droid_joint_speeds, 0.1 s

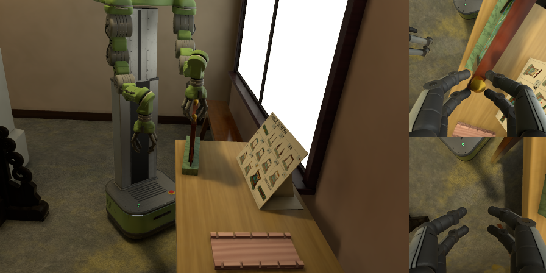R joints 12 -16 52 66 134 128 75, 463 -277 100, 0 0 -100, 68 73 0, 35, tips 18 -25 146, 18 25 147, -18 25 146, -18 -25 146. L joints -30 47 15 53 116 152 43, 585 -93 273, 0 0 -100, 23 97 0, 24, tips 18 20 147, 18 -20 147, -18 -20 147, -18 20 147. Torso joints 761. Base. Camera 1656 -987 842, -67 61 -43, 64 76 8

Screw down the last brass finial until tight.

[0.00, 0.00, 0.00, 0.00, 0.00, 0.00, 0.00, 0.73, 0.000, 0.000, 0.000, 0.000, 0.000, 0.000, 0.000, 0.000, 0.000, 0.000, 0.000, 0.000, 0.02, 0.16, -0.33, 0.22, -0.09, 0.15, 1.88, 0.81, 0.000, 0.000, 0.000, 0.000, 0.000, 0.000, 0.000, 0.000, 0.000, 0.000, 0.000, 0.000, 0.000, 0.000, 0.000, 0.00]
